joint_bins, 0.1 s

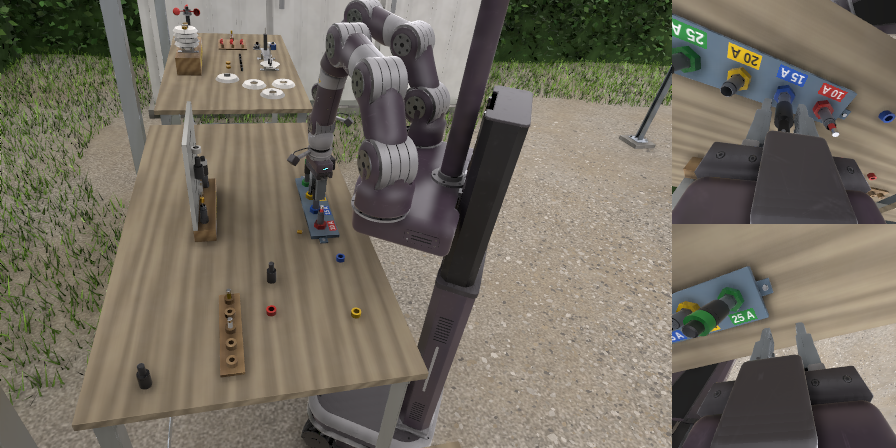R joints 18 27 40 93 1 20 -46, 398 -298 83, 0 1 -100, 47 -89 -1, 34. L joints -46 29 39 92 0 20 -89, 314 -75 81, 0 0 -100, -70 71 0, 35. Torso joints 816. Base. Camera -107 1007 815, 25 -77 -59, -93 -36 8

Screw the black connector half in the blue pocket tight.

128 128 128 128 128 128 128 91 128 128 128 128 126 128 169 94 128 128 128 128
